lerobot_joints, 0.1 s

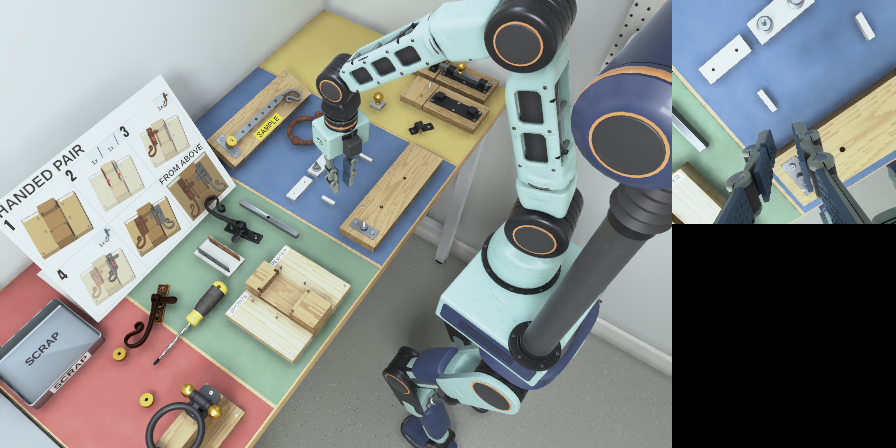R joints -13 15 -2 119 1 47 26, 421 78 99, 0 0 -100, -26 -96 0, 21. Torso joints 363. Base. Camera -68 633 1045, 37 -41 -83, -74 -67 -1
{"j1.pos": -13.2, "j2.pos": 14.6, "j3.pos": -2.3, "j4.pos": 119.2, "j5.pos": 0.8, "j6.pos": 46.5, "j7.pos": 25.8, "grip.pos": 16, "t1.pos": 363.2, "forward.pos": 0.0, "left.pos": 0.0, "turn_left.pos": 0.0}

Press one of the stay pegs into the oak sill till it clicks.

{"j1.pos": -9.0, "j2.pos": 20.4, "j3.pos": -1.4, "j4.pos": 110.5, "j5.pos": 0.6, "j6.pos": 49.4, "j7.pos": 13.2, "grip.pos": 16, "t1.pos": 363.2, "forward.pos": -0.1, "left.pos": 0.1, "turn_left.pos": 0.0}
